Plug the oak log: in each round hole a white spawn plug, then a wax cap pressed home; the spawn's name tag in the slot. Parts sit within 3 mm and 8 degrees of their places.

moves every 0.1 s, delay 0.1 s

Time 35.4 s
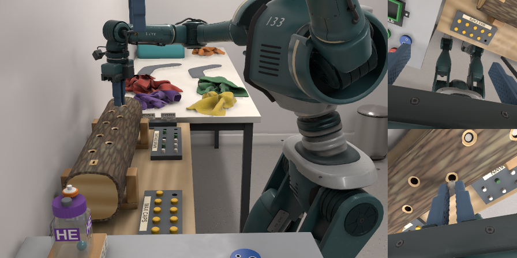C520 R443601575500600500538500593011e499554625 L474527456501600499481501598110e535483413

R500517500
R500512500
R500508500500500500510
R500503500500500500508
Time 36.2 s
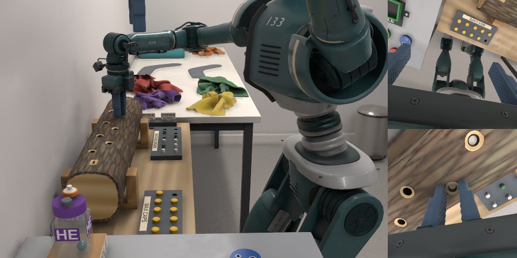C520 R443609575500600500538500593019e499557625 L474527456501600499481501598110e535483413

R500491500
R502483502500500500504
R515487514500501500500
R529499526
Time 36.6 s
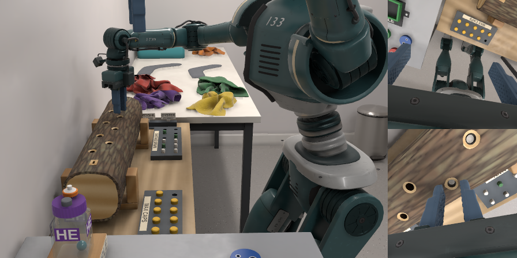C520 R444605576499600500538500593023e499556626 L474527456501600499481501598110e535483413

R536509532500502500500
R536514532
R534520531500502499500
R532524529
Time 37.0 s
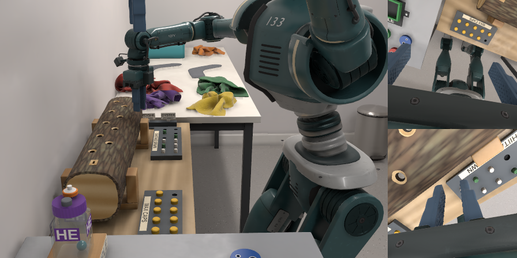C520 R458609589499600500540500592023e514550636 L474527456501600499481501598110e535483413

R530529527500502500500
R527533524500502500500
R522538520
R517541515500501500500
